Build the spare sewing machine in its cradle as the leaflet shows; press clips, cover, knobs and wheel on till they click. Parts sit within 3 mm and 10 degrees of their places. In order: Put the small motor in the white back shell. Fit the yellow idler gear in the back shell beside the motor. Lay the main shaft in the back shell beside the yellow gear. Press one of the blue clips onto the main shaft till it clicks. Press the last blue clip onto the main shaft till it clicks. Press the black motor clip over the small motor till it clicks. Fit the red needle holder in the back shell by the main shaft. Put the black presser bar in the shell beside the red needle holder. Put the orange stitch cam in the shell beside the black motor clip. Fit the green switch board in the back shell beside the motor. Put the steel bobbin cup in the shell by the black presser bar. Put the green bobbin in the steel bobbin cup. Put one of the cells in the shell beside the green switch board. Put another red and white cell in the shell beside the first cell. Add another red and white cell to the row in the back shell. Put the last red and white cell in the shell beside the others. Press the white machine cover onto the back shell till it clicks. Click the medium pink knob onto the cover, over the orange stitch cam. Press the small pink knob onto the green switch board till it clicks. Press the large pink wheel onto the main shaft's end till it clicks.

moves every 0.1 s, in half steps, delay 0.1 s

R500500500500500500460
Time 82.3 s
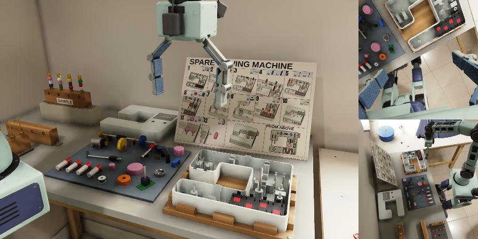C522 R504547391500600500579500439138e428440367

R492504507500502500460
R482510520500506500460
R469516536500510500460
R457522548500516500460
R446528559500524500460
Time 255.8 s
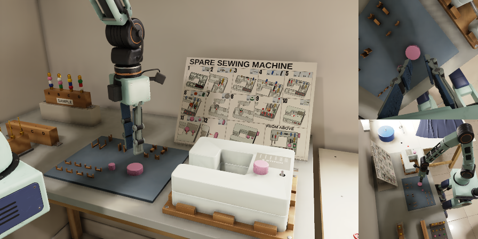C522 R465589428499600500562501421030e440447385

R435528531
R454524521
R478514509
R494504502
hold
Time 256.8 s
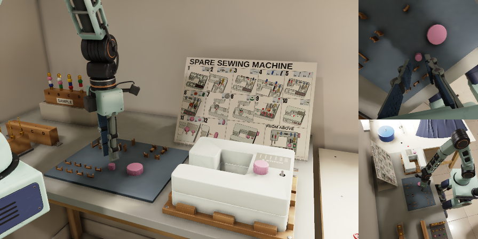C522 R452599434498600500561501420030e440451395

R500530500
R500520500
R500512500
R500506500
hold
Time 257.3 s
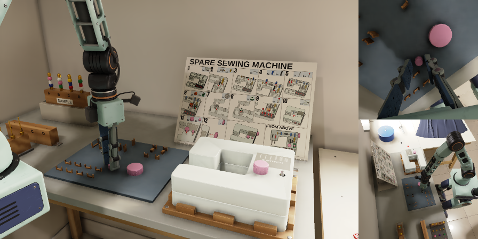C522 R452604434498600500561501421030e442454399

R500500500
R500500500500500500477
hold
hold
hold
hold
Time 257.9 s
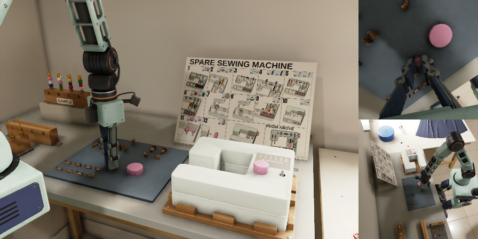C522 R452604434498600500561501421016e442454399

hold
hold
hold
R499486498e500494485
R502472495e496484469
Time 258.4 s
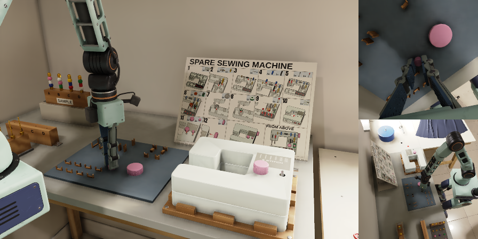C522 R452604434498600500561501421016e442453398

R511458485500504500500
R523452471500508500500
R540454449500510500500
R551458429500510500500
R558466420500512500500
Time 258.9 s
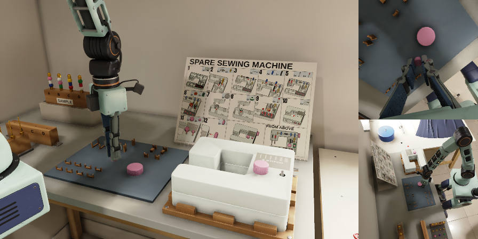C522 R458592425498600501556501417016e438446382

R560472419497514499500
R560476419497516499500
R560478419497516499500
R560480419497514499500
R562480419499514498500
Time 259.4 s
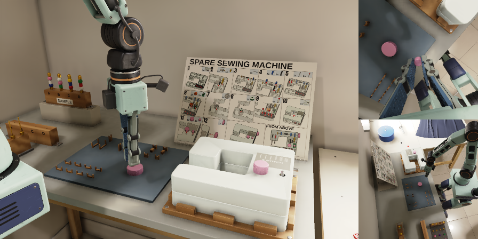C522 R476584401498600501543501410016e435442370

R562480419499514498500
R562478419497514499500
R562478419497514499500
R562480419497514499500
R563480420497514499500
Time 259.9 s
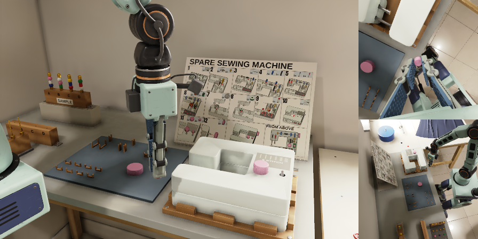C522 R491579381499600501532501405016e437442363

R565480422497512499500
R565482426499510498500
R562484434499508498500
R551486449e525510481
R537490470e520508485
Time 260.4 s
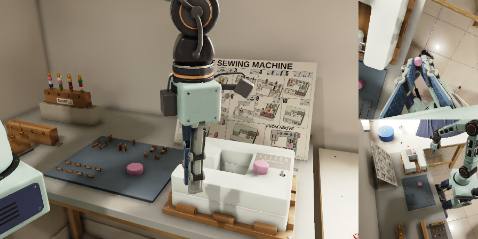C522 R510573359499600501522501403016e444445358

R522494485
hold
R500500500499502498500
hold
R500500500500500500500
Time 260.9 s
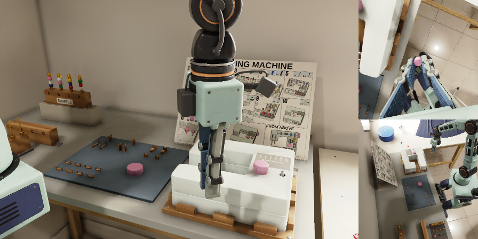C522 R512573357500600500522500402016e445445357

hold
B502497503
B506491508
B511485514
B515479520
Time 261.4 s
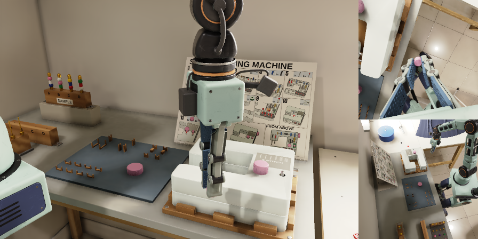C522 R516573360500600500524500403016e449445358

B518474524
B521470528
B522468530
B524467531
B524466532
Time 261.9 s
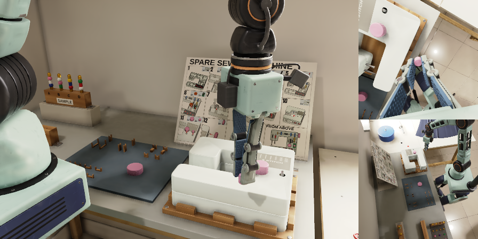C522 R533573370500600500533500406016e469445362

B524467531
B522469529
B520473526
R498500501 B517477522
B513482517
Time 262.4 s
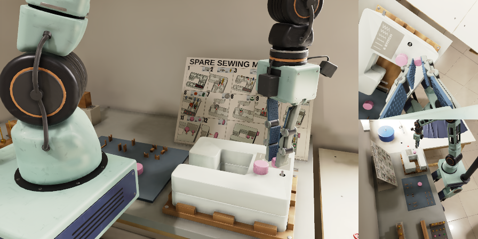C522 R551573384500600500543500410016e487445369

B509487513
B504493507
hold
hold
hold
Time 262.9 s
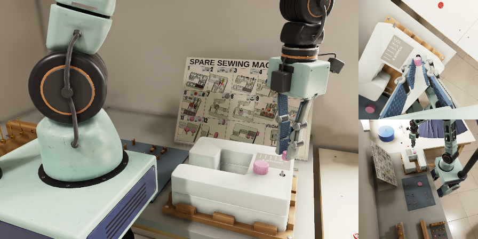C522 R556573388500600500546500411016e491445371

hold
hold
R498526501501500502500
R494548502500500504500
R496542502
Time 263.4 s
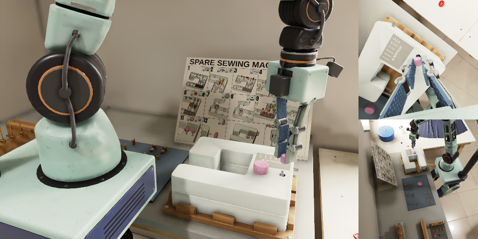C522 R555578388498600500546501411016e495447371

R498520501
R498514501
R500516500
R500512500
hold
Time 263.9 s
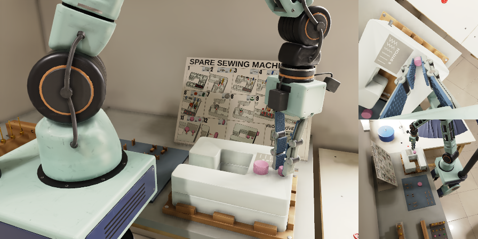C522 R555582388498600500546501411016e498448372

hold
R500506500500500500510
hold
hold
hold
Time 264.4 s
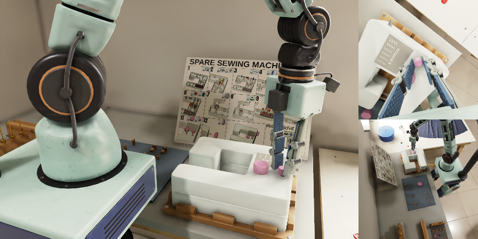C522 R555583388498600500546501411026e498448372

hold
hold
hold
R500482500
R500468500
R499476498
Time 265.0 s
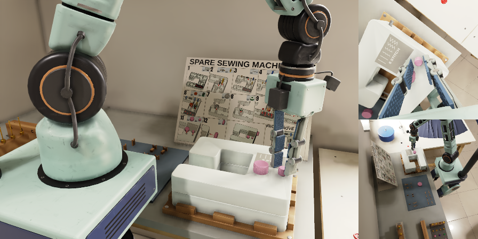C522 R555579388498600500546501411026e496447372

R500490500
R500498500
hold
R500502500501500502474
hold
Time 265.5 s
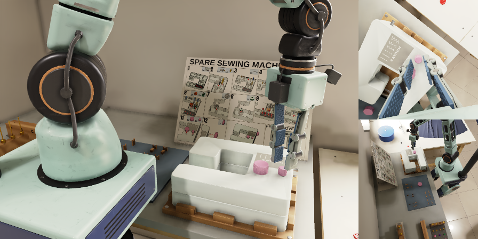C522 R555578388498600500546501411023e495447371

hold
hold
hold
hold
hold
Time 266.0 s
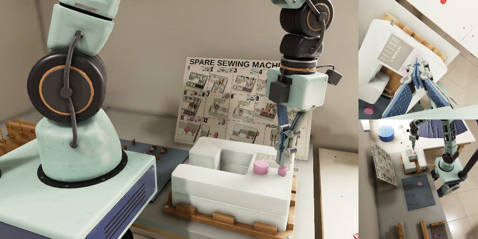C522 R555578388498600500546501411000e495447371

R500512500
R500524500
R500526500
R500520500
R497526499
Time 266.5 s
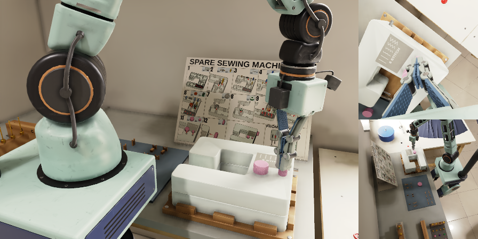C522 R555581388498600501546501411000e497448372

R497532499
hold
hold
R497516499
R496496502
R487470505498496505500
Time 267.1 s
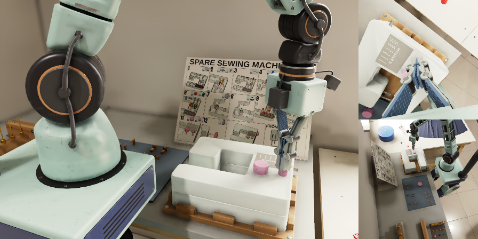C522 R555581388498600500546501411000e497448372

R473446513495492509500
R446458526491486515500
R420486537487480521540
R406504545485476521540
R406512545485476521540
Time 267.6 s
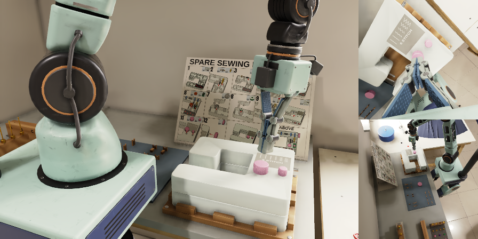C522 R541573395486599492557501418005e490445375

R405518543481476523540
R410522543481476523533
R410522545480476521500
R408522544480476519500e525524550
R409524546480478519500e525530557
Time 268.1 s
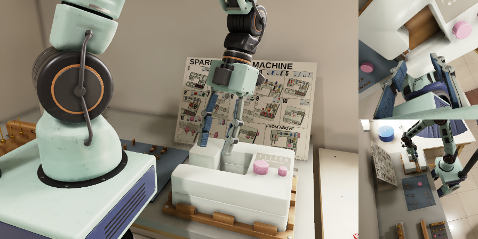C522 R515578407472591469575500433057e494450388

R410526545481478516500
R410526545481478516500
R411526547482480514500
R413528546481482512500
R413530546483482511500
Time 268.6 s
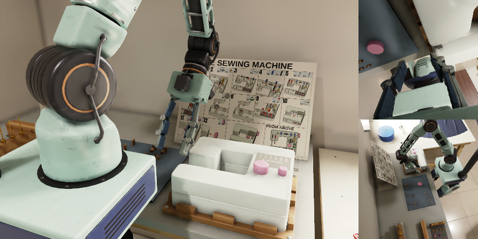C522 R491585420469578446587501450057e497461409

R416532547487484510500
R426532541490488506500
R441530531493494505500
R459524521
R480512510
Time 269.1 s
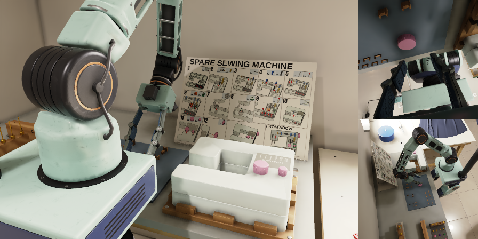C522 R471593431471569434592501461057e494474426

R495502504
hold
hold
R500522500
R500542500
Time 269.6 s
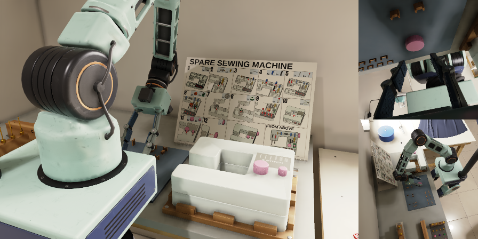C522 R469595432470570435592502460057e494475427

R500542500
R497532499
R498520501e509512505
R500512500
R502506499
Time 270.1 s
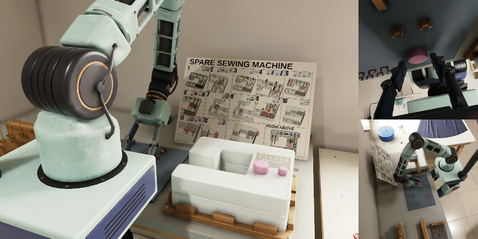C522 R469604431470569434592502460057e496481430

hold
hold
R500500500502500499473
hold
hold
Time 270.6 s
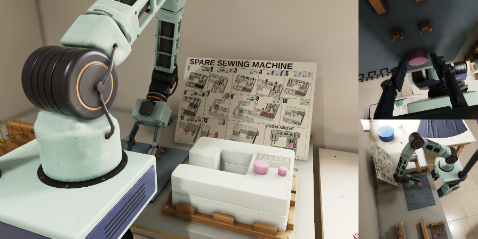C522 R469604431470570435592502460051e496480430

hold
hold
hold
hold
hold
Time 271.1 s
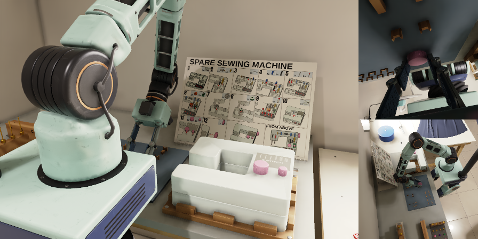C522 R469604431470570435592502460042e496480430

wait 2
R500486500
R502470499500498500500
R512454497506492498500
R527442491511486495500
R552436485519478494500
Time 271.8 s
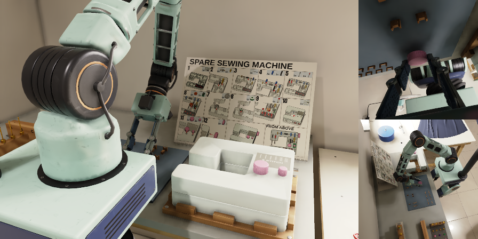C522 R471597431474573436593502464042e493471423

R576438480527470491500
R590446476533466491500
R593454475536462494500
R597458473538458497500
R598464471540456499500
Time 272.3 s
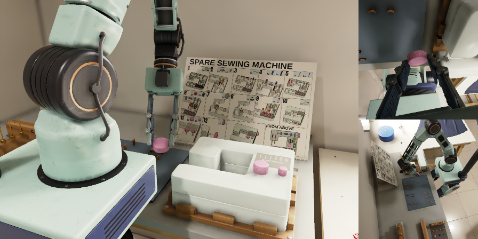C522 R493582425495590457600503495042e485449396

R599474473544454502500
R597482473543454506500
R595490474541456511500
R589496474538458513500
R590498476534458514500
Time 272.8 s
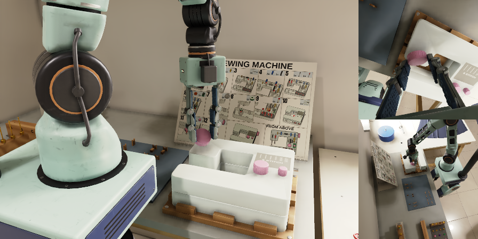C522 R522576417498600501592502540042e480442374

R590500478533458517500e579520455
R596500476534458521500
R600500474534458525500
R601502478533458528500
R602504480528460527500
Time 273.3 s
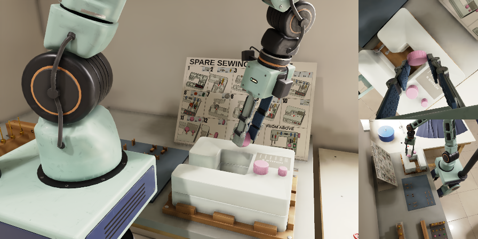C522 R549576410471592527569501572042e510455360

R599504479524462527500
R594506481519468525500
R585510485515472522500
R573518488510476520500
R563526491507480517500
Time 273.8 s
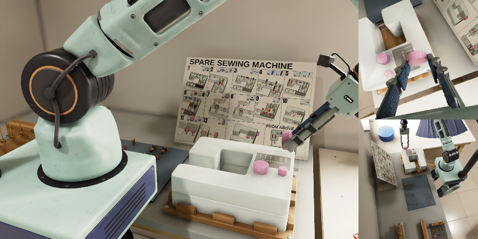C522 R574578405442576530545499589042e539488357

R554530495505484513500
R540536499503490507500
R524536501
R512522502
hold
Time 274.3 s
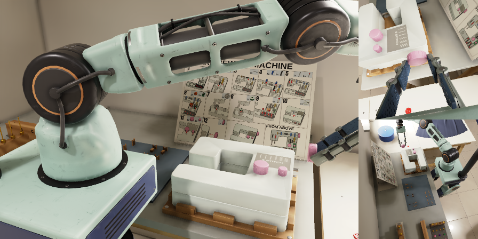C522 R583586404435571527538499593042e547511364

hold
hold
hold
R499514503
R497530503501500502500
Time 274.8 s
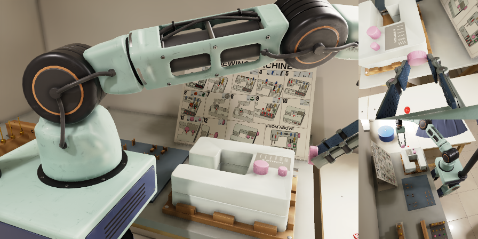C522 R584587404436571527538499593042e547512365

R495544504
R495548504
R493536503
R491522504
R493512503
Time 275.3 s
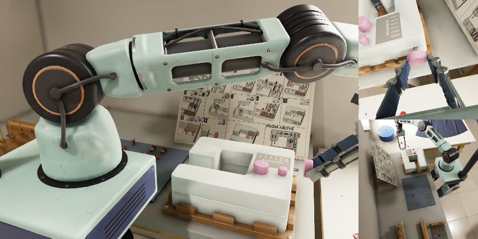C522 R582597405435571527538499593042e548516365

R493504503
R491502504
R487500505
R481500508
R481498508
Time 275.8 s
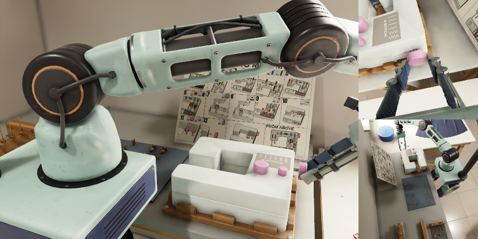C522 R578598406435571527538499593042e547512363

R487500505
hold
R498500501
hold
hold
R493502503499500503500
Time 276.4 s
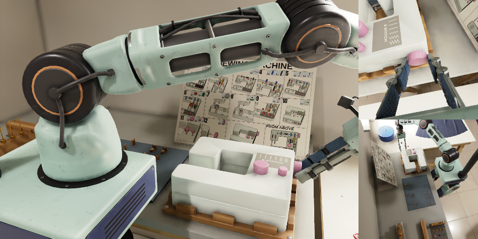C522 R577598407435571527538499592042e547510363

R485504506
R481506508
R476506510
hold
R476506510
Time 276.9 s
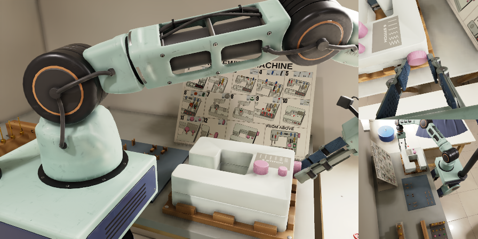C522 R576598407436572527539500592042e546509362

hold
hold
R490502506
R503500501
R507498497
R509498496
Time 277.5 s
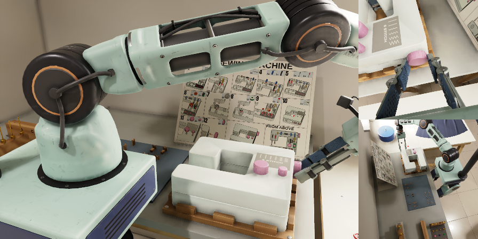C522 R577598407434571526538500593042e547512364

hold
R504500498
R504500498
hold
hold
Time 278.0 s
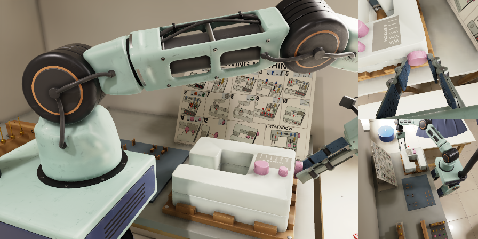C522 R577598407434570527538500593042e547513364

R500500500
R498500501500500500514
R496498502
R498500501
hold
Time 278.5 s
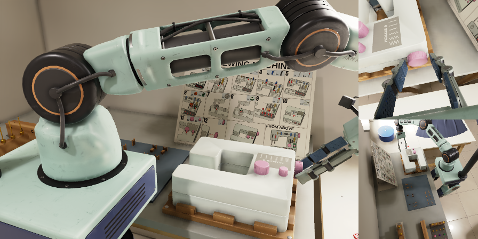C522 R577598407434570527538500593056e547512364

hold
hold
R511486495
R524472490
R534456484498502496500
R538440476495500489500
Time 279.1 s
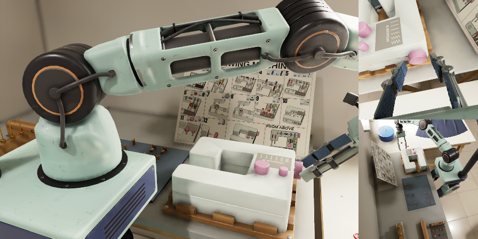C522 R580594406434571527538500593056e547513364

R527422470491500478500
R511418468487500469500
R499428470489500474500
R495448478494500485500
R500476489498500494500
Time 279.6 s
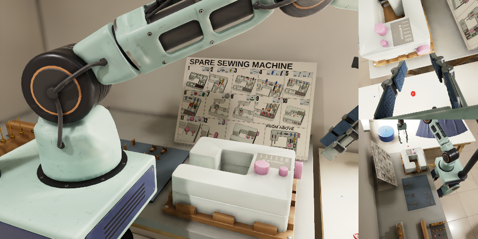C522 R585574397451585520538500592056e538487360

R500492496
hold
hold
hold
hold
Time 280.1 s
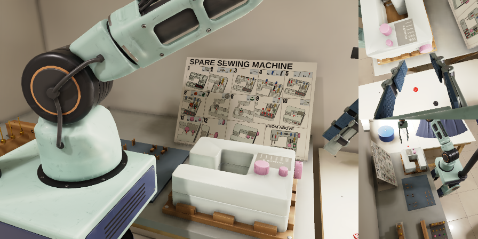C522 R585573397452585520538500592056e538486359

hold
hold
hold
hold
hold
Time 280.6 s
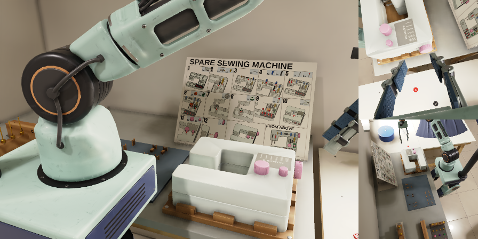C522 R585573397452585520538500592056e538486359

done
